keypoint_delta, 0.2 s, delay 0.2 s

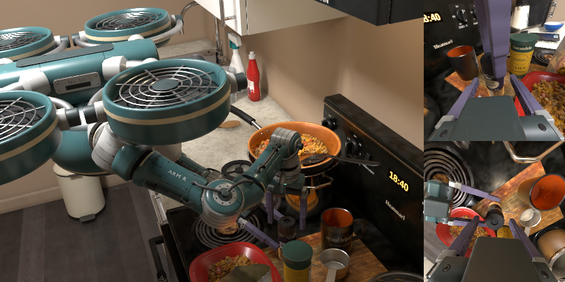R 114 763 892, 0 100 0, 92 0 -39, 69. L 104 818 901, 73 37 -57, -61 0 -79, 72. Camera 901, -5 50 86, 100 9 0

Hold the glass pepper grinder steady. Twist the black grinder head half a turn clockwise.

R500506500500500500500500500 L509506492504500504497500498
